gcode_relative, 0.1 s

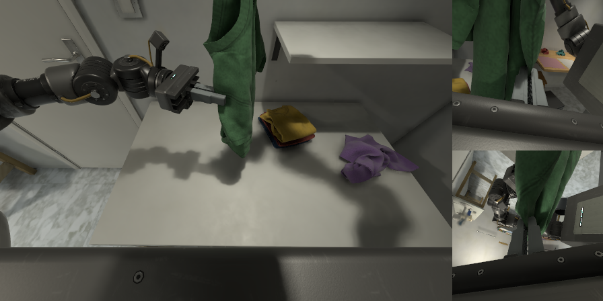R 466 -36 524, -24 67 -71, -64 -66 -40, 4. L 415 11 356, -31 -95 -3, -95 31 0, 3. Base. Head 0 54. Camera 123 0 572, 58 0 -81, 0 -100 0

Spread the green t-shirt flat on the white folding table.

T1 G91 G1 X0.0 Y0.0 Z0.0 A0.0 B0.0 C0.0 S1.2
T2 G91 G1 X0.0 Y0.0 Z0.0 A0.0 B0.0 C0.0 S1.9
